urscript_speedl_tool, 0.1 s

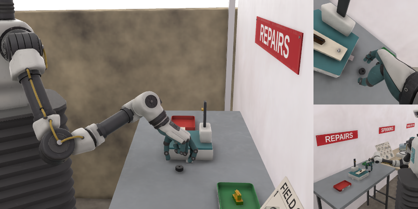R 67 546 1086, 1 100 0, 98 0 -17, 60, tips 15 9 124, 24 84 126, 6 84 125, -10 41 65, -22 39 59. Base. Camera 591, -1 31 95, 100 2 0

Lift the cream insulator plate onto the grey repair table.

speedl(in_tool([0.178, -0.011, -0.090, -0.01, 0.02, -0.04]), a=5)
rq_move(96)
set_thumb([0.000, 0.000, 0.000])
set_index([0.000, 0.000, 0.000])
set_middle([0.000, 0.000, 0.000])
set_ring([0.000, 0.000, 0.000])
set_little([0.000, 0.000, 0.000])
set_base([0.000, 0.000, 0.00])
